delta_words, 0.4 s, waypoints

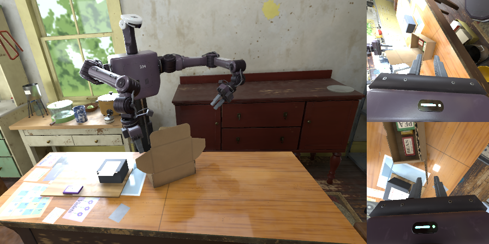R -222 500 828, 13 99 6, 43 0 -90, 28. L 149 476 1216, -71 60 -36, 48 79 37, 28. Base. Camera 743, -3 42 91, 100 7 0

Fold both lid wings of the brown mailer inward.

R left 1 up 1 away 1 tipaway 0 L left 66 down 18 near 79 tipnear 16 cw 27 tipright 12 B500500500
